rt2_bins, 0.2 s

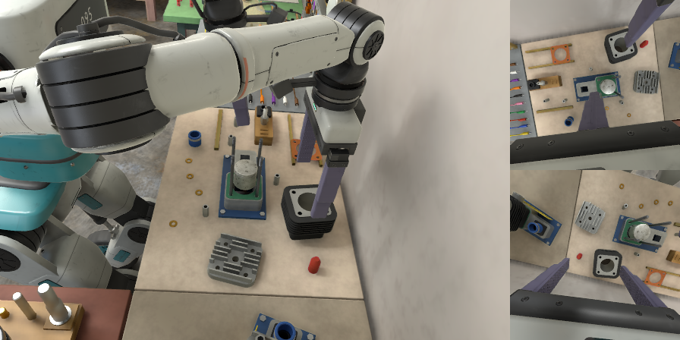R 541 -175 184, 0 -1 -100, -11 99 -1, 116. L 418 -23 189, 20 0 -98, 1 -100 0, 0. Base. Camera 417 -621 644, 4 71 -70, 100 2 8

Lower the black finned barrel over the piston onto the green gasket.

0 136 148 103 129 128 133 24 152 157 127 128 137 128 255 128 128 128
